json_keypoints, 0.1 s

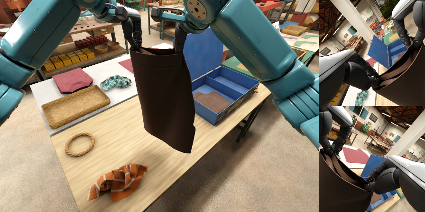R 570 -56 618, 24 14 -96, 97 -13 23, 0, tips 14 37 125, 21 50 125, 6 51 126. L 610 73 623, 18 -16 -97, -88 41 -23, 0, tips 16 -36 124, 21 -49 125, 3 -47 122. Base. Head 0 42. Camera 100 0 814, 74 0 -67, 0 -100 0
{"right": {"points": [540.9, -72.6, 732.8, 560.3, -54.8, 615.3, 579.6, -57.3, 619.8], "thumb": [14.5, 37.4, 125.3], "index": [21.5, 49.6, 125.4], "middle": [5.7, 50.5, 125.6]}, "left": {"points": [588.1, 92.0, 739.1, 601.1, 76.7, 620.4, 618.7, 68.6, 625.1], "thumb": [16.4, -35.9, 124.4], "index": [21.4, -49.0, 125.3], "middle": [2.8, -46.7, 122.4]}, "base": [0.0, 0.0, 0.000], "head": [0.000, 0.735]}

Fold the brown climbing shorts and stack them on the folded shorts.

{"right": {"points": [536.2, -77.7, 733.8, 554.0, -58.3, 616.3, 573.4, -59.2, 620.8], "thumb": [21.3, 82.1, 99.8], "index": [17.6, 20.8, 108.1], "middle": [4.8, 36.3, 117.1]}, "left": {"points": [569.7, 90.5, 739.3, 582.8, 76.3, 620.5, 601.1, 69.5, 625.0], "thumb": [21.5, -78.0, 101.0], "index": [17.2, -20.4, 108.4], "middle": [5.4, -39.1, 118.4]}, "base": [0.1, -0.1, 0.000], "head": [0.000, 0.738]}
